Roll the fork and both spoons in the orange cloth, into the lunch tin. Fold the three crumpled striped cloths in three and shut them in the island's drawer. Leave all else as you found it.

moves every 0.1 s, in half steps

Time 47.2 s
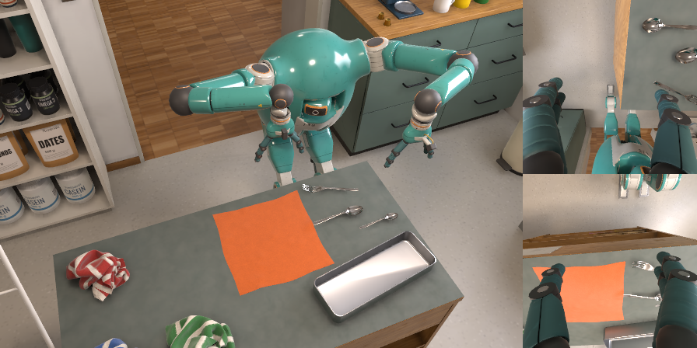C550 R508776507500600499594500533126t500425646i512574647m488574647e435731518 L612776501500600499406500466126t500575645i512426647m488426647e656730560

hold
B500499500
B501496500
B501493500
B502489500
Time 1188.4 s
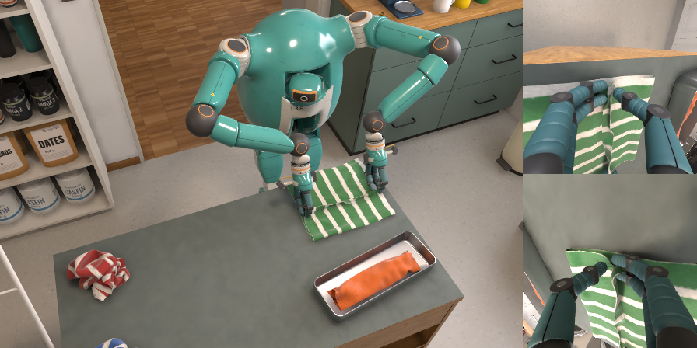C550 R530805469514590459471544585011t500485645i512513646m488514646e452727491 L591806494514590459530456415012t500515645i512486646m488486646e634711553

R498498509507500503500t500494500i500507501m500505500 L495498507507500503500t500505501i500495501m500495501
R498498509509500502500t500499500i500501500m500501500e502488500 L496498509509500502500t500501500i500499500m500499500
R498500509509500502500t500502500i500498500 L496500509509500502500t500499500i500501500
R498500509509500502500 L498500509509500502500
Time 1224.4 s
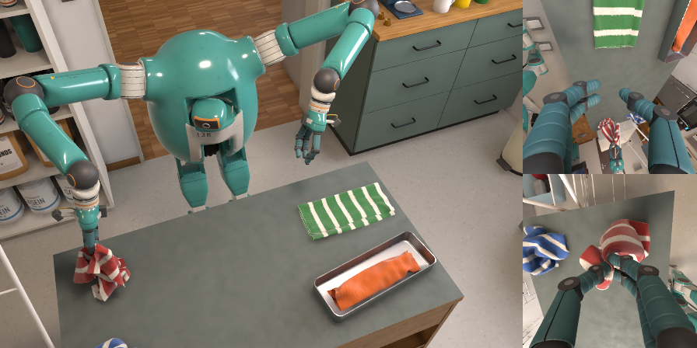C550 R381768412487596474467521592000t500494646i512505648m488505647e340696482 L527757485478588458532466412026t500522645i512479647m488479646e572690576

hold
hold
hold
R511470504497500496500 L500498498500502508500
R522442510494498491500 L499498496497506517500
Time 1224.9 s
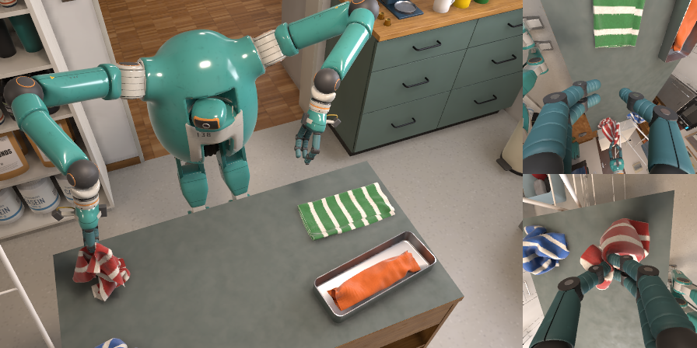C550 R382765412488596473468522592000t500494646i512505648m488505647e339695482 L527757485476588458532466411026t500522645i512479647m488479646e572690576

R529432513494498489500 L501498496498506519500
R531436512494498491500 L499498494498506519500
R531440510494498491500e498482513 L498498492498506521500
R531440512496498491500 L498498492498506521500
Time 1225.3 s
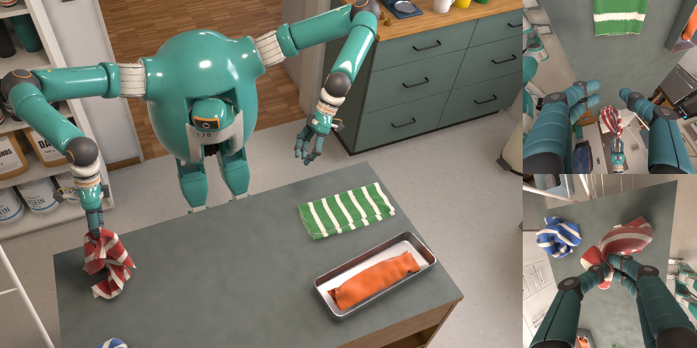C550 R388751415496595468468529590000t500494646i512505648m488505647e337693486 L526757484461582458532470410026t500522645i512479647m488479646e574694577

R533440514496498491500 L499496494498506519500
R535444514494498489500 L497500494498508519500
R537444513494496489500 L497500493498506519500
R538444515496496491500 L497498493499504516500
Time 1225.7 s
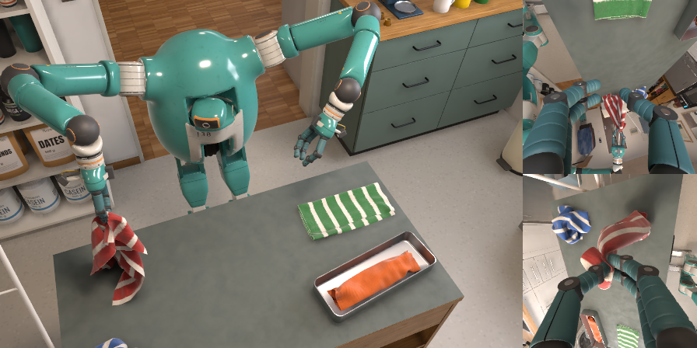C550 R396738418504593464469535588000t500494646i512505648m488505647e337690488 L525756483448575459532473409026t500522645i512479647m488479646e575696577

R538446515496496491500 L495498493501504514500
R540446517496496489500 L495498493501502514500
R542448518498496488500 L495500493499502515500
R545448520496496489500e515478503 L494498491499504515500
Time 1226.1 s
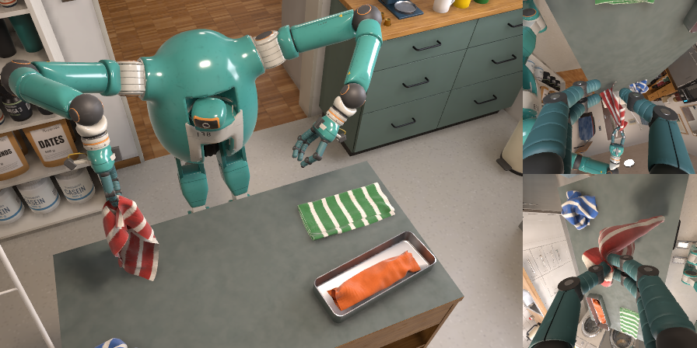C550 R405726422513592462469540586000t500494646i512505648m488505647e339687488 L524756481439569460533476409026t500522645i512479647m488479646e576698575

R547448521496496491500 L494500491499504515500
R545450524496496491500 L494500491499502515500
R547450523496496489500 L492496491499502515500
R547454521496496489500 L490498492499504515500
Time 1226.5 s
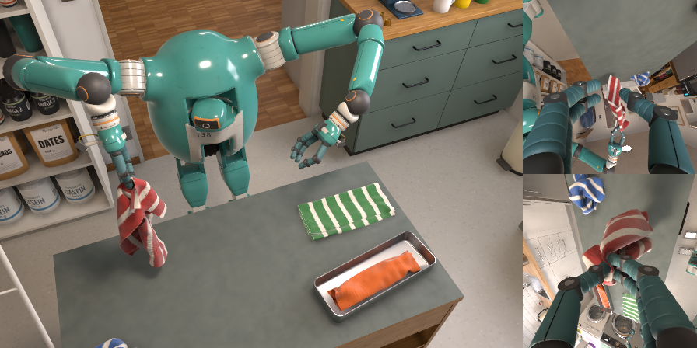C550 R415715427521589460470545584000t500494646i512505648m488505647e342683489 L522755479431561461533479408026t500522645i512479647m488479646e577701573

R547454521496496489500 L490500490499504515500
R547456523496496491500 L492500489501502514500
R550458525496496491500 L492498489501502516500
R549458523496496491500 L490500490499502518500
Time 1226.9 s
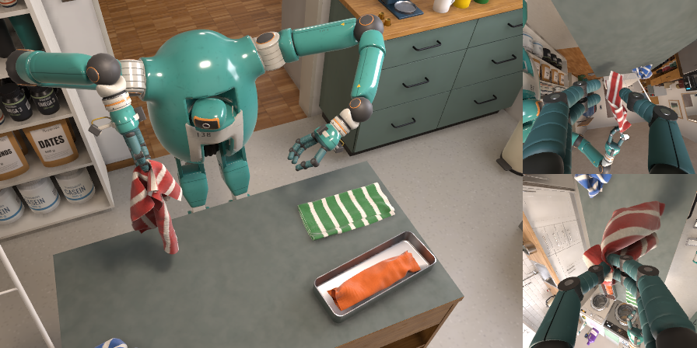C550 R426705432529586458471550582000t500494646i512505648m488505647e346679489 L520755477423553463533483407026t500522645i512479647m488479646e577703569

R549458523496496491500e522474506 L490500490498502519500
R552456525494496491500e525472505 L490498490498502519500
R552456527495496493500 L488498490499502518500
R552462525495496493500 L489500488499502518500
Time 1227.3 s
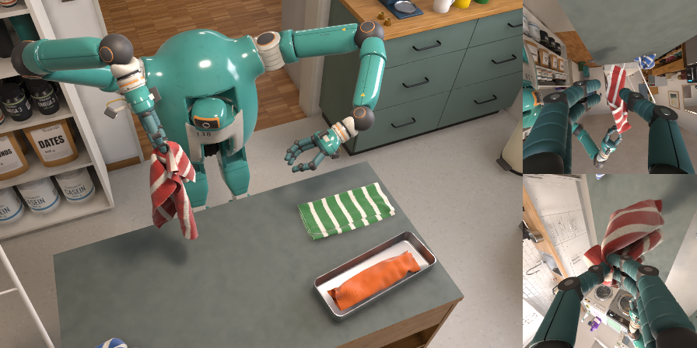C550 R437696438535582456472555579000t500494646i512505648m488505647e351673489 L517754475416541464533486407026t500522645i512479647m488479646e578707566

R554464524495496493500 L487500486500502520500
R554462526494496491500 L485498487500502520500
R556466528494496491500 L483500487498502519500
R556472528495496493500 L481500485498502519500e499518476
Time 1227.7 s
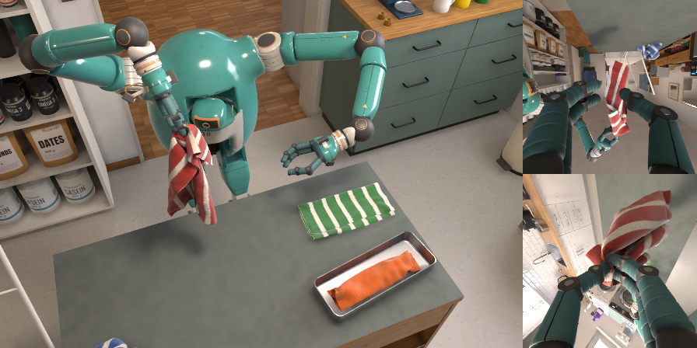C550 R449688443541578453473560576000t500494646i512505648m488505647e358669489 L514754472411528465533491406026t500522645i512479647m488479646e578712561

R558478527498496492500e533478504 L477500484500502522500e499520472
R558480527500494490500e533482502 L476500480501500524500
R561482529500492488500e529486501 L469498477499500529500
R556488526502492489500e530490496 L465500478501500528500
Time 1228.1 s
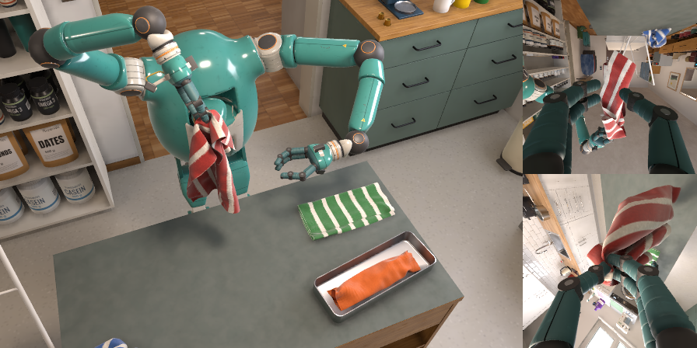C550 R463683450549575455474562574000t500494646i512505648m488505647e365665490 L508753468406511466534497406026t500522645i512479647m488479646e578718555

R536494516503494493500e518494499 L477502486501500518500
hold
hold
hold
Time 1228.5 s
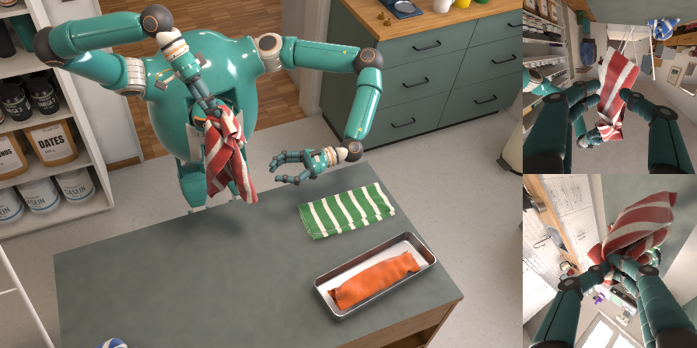C550 R467682452552574457474562574000t500494646i512505648m488505647e368664489 L505753466406503467534500406026t500522645i512479647m488479646e577721552

hold
hold
hold
hold
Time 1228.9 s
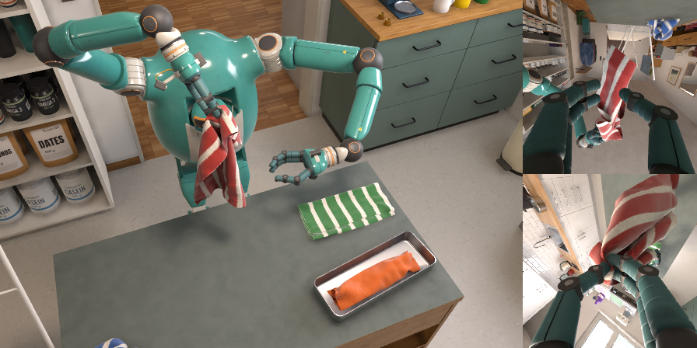C550 R467683452552574457474562574000t500494646i512505648m488505647e367664489 L505753466406503466534500406026t500522645i512479647m488479646e577721552

hold
hold
hold
hold
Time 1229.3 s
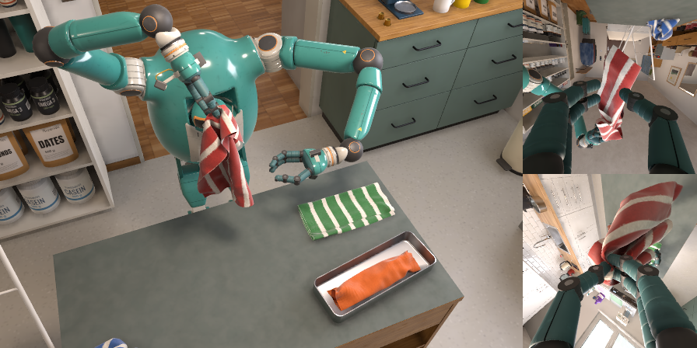C550 R467683452552574457474562574000t500494646i512505648m488505647e367664489 L505753466406503466534500406026t500522645i512479647m488479646e577721552

hold
hold
hold
hold
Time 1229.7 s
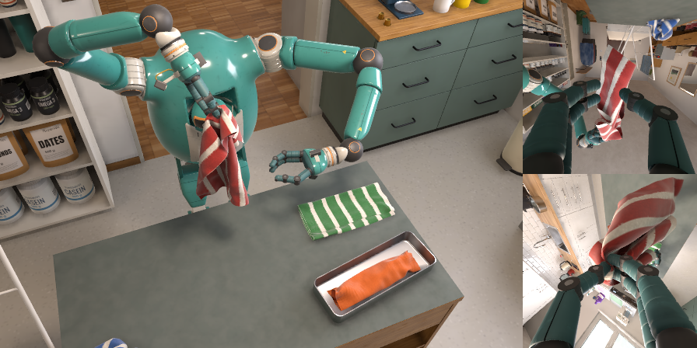C550 R467682452552574457474562574000t500494646i512505648m488505647e367664489 L505753466406503466534500406026t500522645i512479647m488479646e577721552

hold
hold
hold
hold
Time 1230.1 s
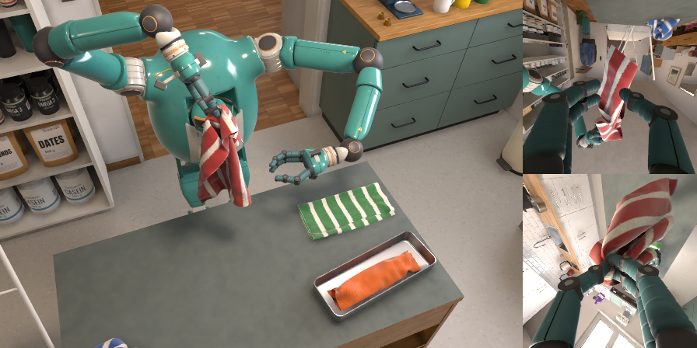C550 R467682452552574457474562574000t500494646i512505648m488505647e367664489 L505753466406503466534500406026t500522645i512479647m488479646e577721552

hold
hold
hold
hold
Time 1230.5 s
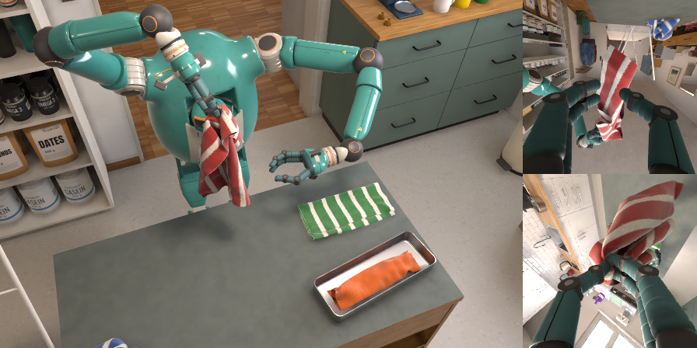C550 R467682452552574457474562574000t500494646i512505648m488505647e367664489 L505753466406503466534500406026t500522645i512479647m488479646e577721552

hold
hold
hold
hold
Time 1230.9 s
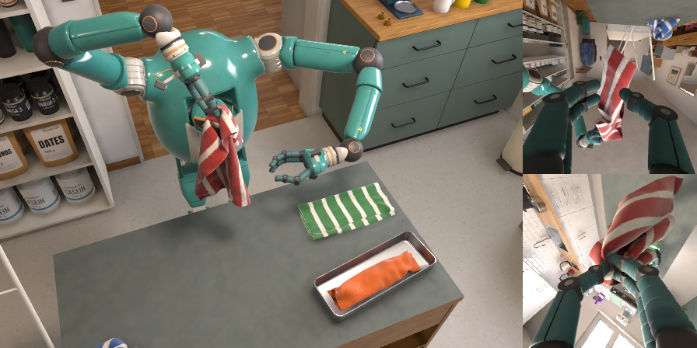C550 R467682452552574457474562574000t500494646i512505648m488505647e367664489 L505753466406503466534500406026t500522645i512479647m488479646e577721552

hold
hold
hold
hold
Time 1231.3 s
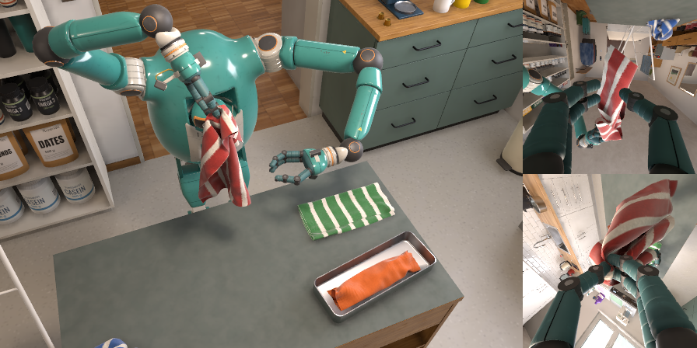C550 R467682452552574457474562574000t500494646i512505648m488505647e367664489 L505753466406503466534500406026t500522645i512479647m488479646e577721552

hold
hold
hold
hold
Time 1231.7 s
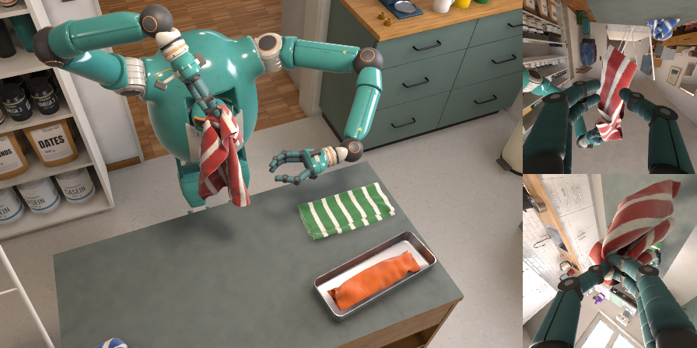C550 R467682452552574457474562574000t500494646i512505648m488505647e367664489 L505753466406503466534500406026t500522645i512479647m488479646e577721552

hold
hold
hold
hold
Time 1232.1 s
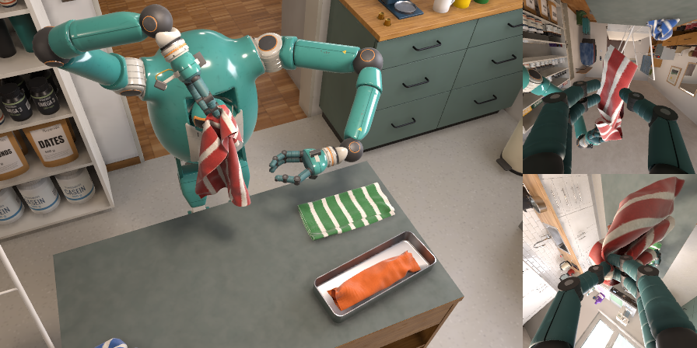C550 R467682452552574457474562574000t500494646i512505648m488505647e367664489 L505753466406503466534500406026t500522645i512479647m488479646e577721552

hold
hold
hold
hold
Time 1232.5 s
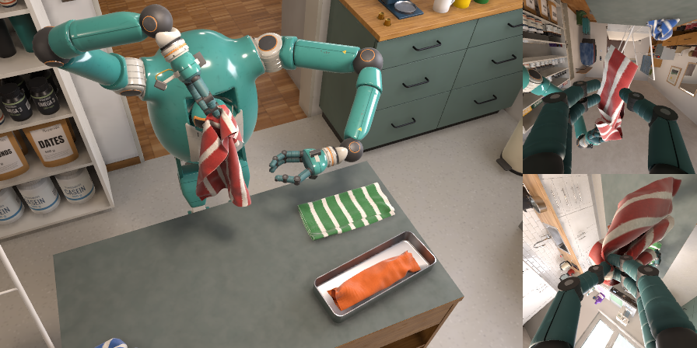C550 R467682452552574457474562574000t500494646i512505648m488505647e367664489 L505753466406503466534500406026t500522645i512479647m488479646e577721552

hold
hold
hold
hold
hold
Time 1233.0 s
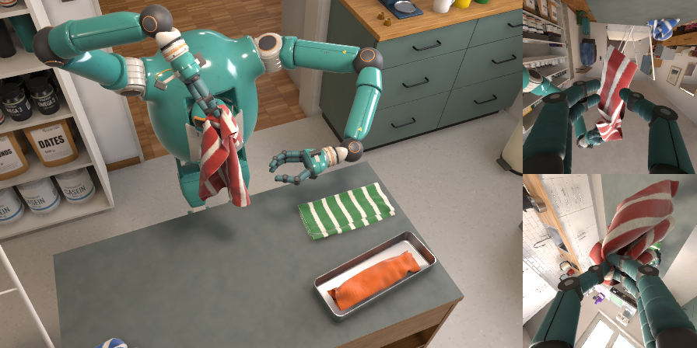C550 R467682452552574457474562574000t500494646i512505648m488505647e367664489 L505753466406503466534500406026t500522645i512479647m488479646e577721552

hold
hold
hold
hold
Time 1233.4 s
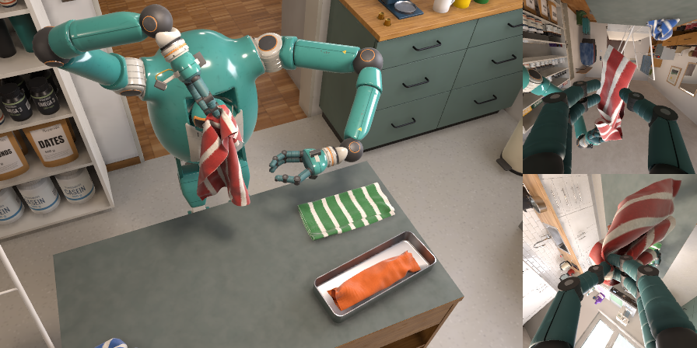C550 R467682452552574457474562574000t500494646i512505648m488505647e367664489 L505753466406503466534500406026t500522645i512479647m488479646e577721552

hold
hold
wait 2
R500492498498492500500 L496504501497500505500
R500484498498482498500 L494508499496500511500
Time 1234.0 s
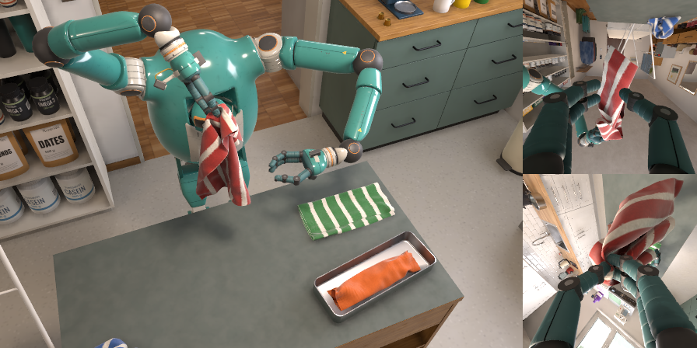C550 R467681452555573460469562572000t500494646i512505648m488505647e367665488 L505754466406499466534500406026t500522645i512479647m488479646e577724552

R499482496498478498500 L492512500496500513500
R499480496498480498500 L492510500496500513500
R500480498498480498500 L492508500494500513500
R500480498498478498500 L492508500494500513500
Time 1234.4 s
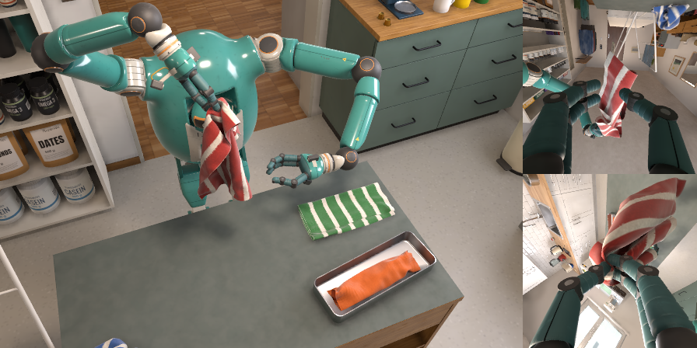C550 R467677451560572466460564566000t500494646i512505648m488505647e366667487 L503755466406490467534500406026t500522645i512479647m488479646e577728550

R499482496498478498500 L490508500496500511500
R499482496498480498500 L490506500496500513500
R502482498497480496500 L487506498494500513500
R502482498497478496500 L487506498494500513500
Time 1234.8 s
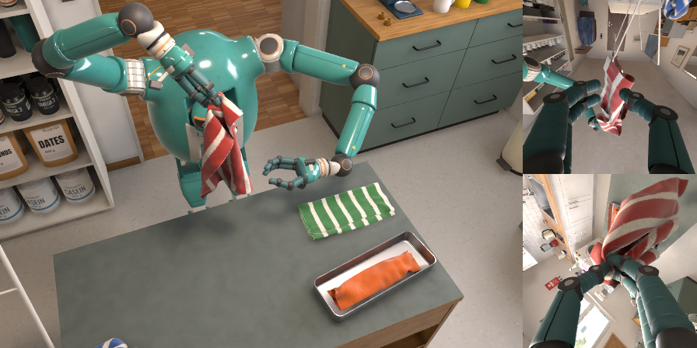C550 R468673451566571475451566557000t500494646i512505648m488505647e367669484 L501756465408480467533500406026t500522645i512479647m488479646e576734549

R499482496498478498500 L488504500496500513500
R499482496498480498500 L490504500496500513500
R502482498498480498500 L487502498494500513500
R502482498500480498500 L487502498494500513500
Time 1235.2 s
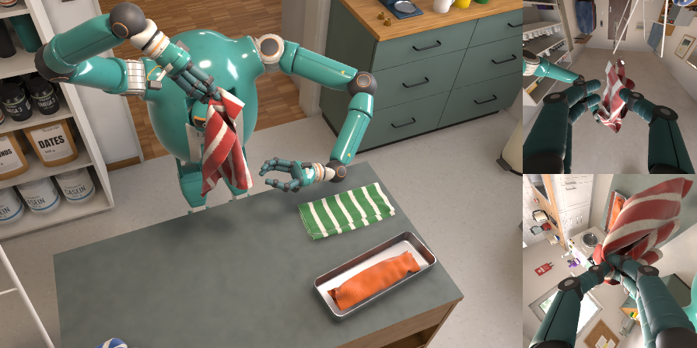C550 R468669450570570485443567548000t500494646i512505648m488505647e369671482 L498757465410470468533500406026t500522645i512479647m488479646e575740547

R501482496499478496500 L485502499496500513500
R501482496499478496500 L485502499496500513500
R501482496497480496500 L485500499494500513500
R502480498497480496500 L485500499494500513500e489520486
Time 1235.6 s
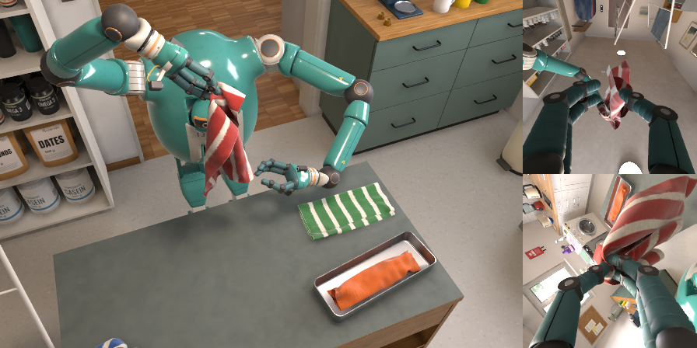C550 R468665450573568495438569538000t500494646i512505648m488505647e373672479 L495757465414460470533499406026t500522645i512479647m488479646e573746545

R500482498500480498500 L484500499496500513500
R501484496500478498500 L481500498496500513500
R501482496499478496500 L481500498496500513500
R504482497497480496500 L482498499496500513500
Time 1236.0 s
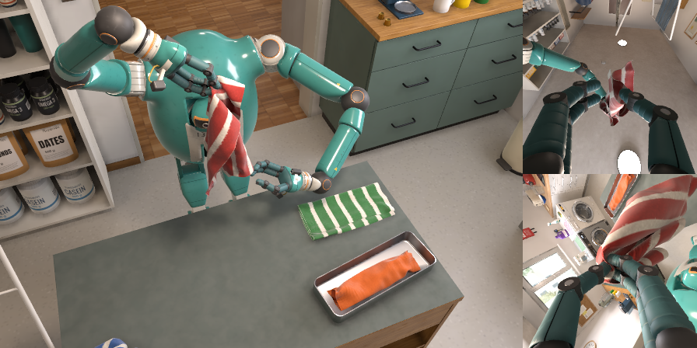C550 R468661449574566507434571527000t500494646i512505648m488505647e379673477 L491756465418451471533500406026t500522645i512479647m488479646e570751542

R502482498497480496500 L482496499494500513500
R502484498500480498500 L484496499494500513500
R502490498500488498500 L489500498
L496500499
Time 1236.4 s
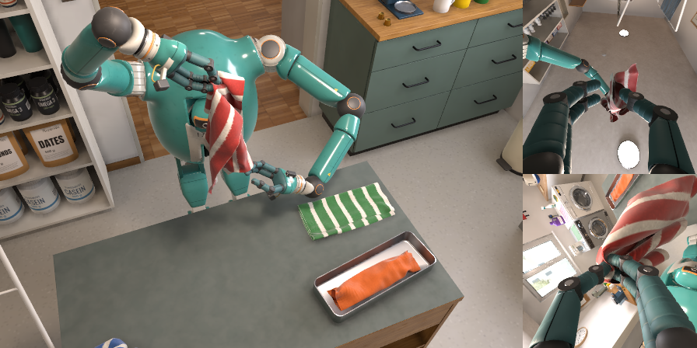C550 R469658449574565515433572519000t500494646i512505648m488505647e386672477 L489756464422444473533500406026t500522645i512479647m488479646e567756540

hold
hold
hold
hold
